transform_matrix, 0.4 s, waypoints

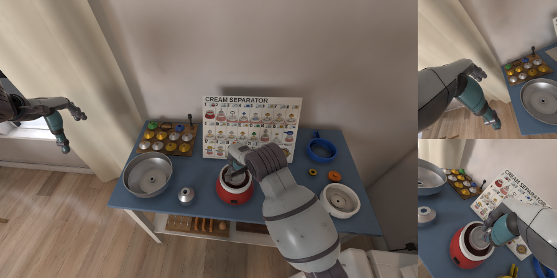R 543 -323 154, 3 1 -100, 99 16 4, 3, tips 21 46 153, 33 68 154, 9 72 155. L 629 209 353, 0 0 -100, -100 0 0, 119, tips 22 14 152, 30 -130 154, 6 -130 154. Base. Camera 147 -222 810, 65 -1 -76, -8 -99 -6
right matrix: -0.163 0.986 0.034 0.543 0.987 0.163 0.013 -0.323 0.008 0.036 -0.999 0.154; gripper: 0.003; thumb: 0.021 0.046 0.153; index: 0.033 0.068 0.154; middle: 0.009 0.072 0.155
left matrix: 0.000 -1.000 0.002 0.629 -1.000 0.000 0.004 0.209 -0.004 -0.002 -1.000 0.353; gripper: 0.119; thumb: 0.022 0.014 0.152; index: 0.030 -0.130 0.154; middle: 0.006 -0.130 0.154
base: 0.000 0.000 0.000

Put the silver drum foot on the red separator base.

right matrix: -0.243 0.970 0.028 0.543 0.970 0.242 0.022 -0.323 0.015 0.033 -0.999 0.151; gripper: 0.000; thumb: 0.023 0.064 0.147; index: 0.031 0.059 0.151; middle: 0.008 0.062 0.150
left matrix: 0.000 -1.000 0.003 0.629 -1.000 0.000 0.004 0.209 -0.004 -0.003 -1.000 0.353
